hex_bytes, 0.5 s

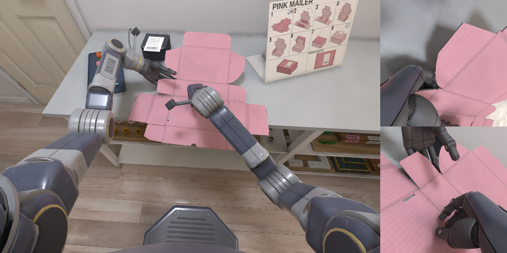R 11 546 452, -3 98 18, -14 -19 97, 1, tips 16 46 124, 21 74 125, 4 50 125, -13 51 121, -28 52 110. L -64 494 557, 95 16 -28, -1 -85 -53, 71, tips 15 -4 124, 21 -90 125, 4 -90 125, -12 -90 122, -28 -92 108. Base. Camera 564, 0 85 53, 100 0 0

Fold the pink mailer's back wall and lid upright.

800800800800800800FE68008008007FF79980080080080080080080080080080076A8C581683E730BE54EF80080080080280E7FD800800800800800800800800800800800800
